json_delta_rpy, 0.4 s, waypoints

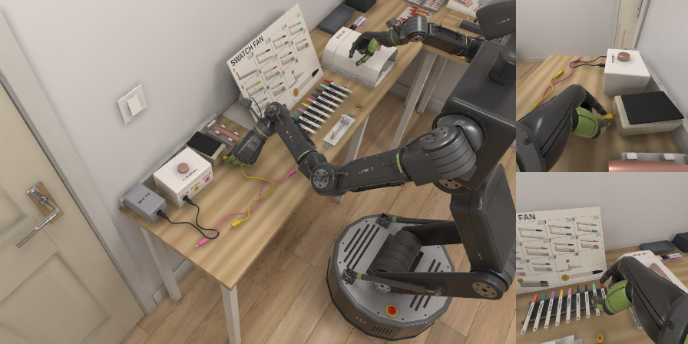R 463 -228 181, 29 53 -80, 88 -48 0, 17, tips 15 25 125, 15 69 125, 7 43 75, -10 40 66, -22 39 60. L 621 300 30, 57 20 -79, 32 -95 0, 0, tips 15 -36 124, 16 -56 126, 7 -45 62, -11 -43 56, -22 -42 51. Base. Camera 33 957 1119, 35 -49 -80, -81 -59 1

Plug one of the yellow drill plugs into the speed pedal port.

{"right": {"position": {"x": 0.3, "y": 0.0, "z": -0.2}, "grip": 0.18, "thumb": {"thumb_x": 0.1, "thumb_y": -0.1, "thumb_z": -0.8}, "index": {"index_x": -0.2, "index_y": -0.1, "index_z": -0.1}, "middle": {"middle_x": 0.0, "middle_y": 0.0, "middle_z": 0.1}, "ring": {"ring_x": -0.1, "ring_y": -0.7, "ring_z": -0.1}, "little": {"little_x": 0.4, "little_y": 0.1, "little_z": -0.1}}, "left": {"position": {"x": 5.5, "y": 4.6, "z": -1.4}, "rotation": {"roll": 0.1, "pitch": -0.1, "yaw": -2.1}, "thumb": {"thumb_x": 6.0, "thumb_y": -28.4, "thumb_z": -12.9}, "index": {"index_x": 7.0, "index_y": 33.2, "index_z": -17.1}, "middle": {"middle_x": 0.0, "middle_y": 0.0, "middle_z": -0.1}, "ring": {"ring_x": 0.3, "ring_y": 0.3, "ring_z": 0.0}, "little": {"little_x": 0.6, "little_y": 0.0, "little_z": 0.3}}, "base": {"forward": 0.1, "left": 0.0, "turn_left": 0.0}}
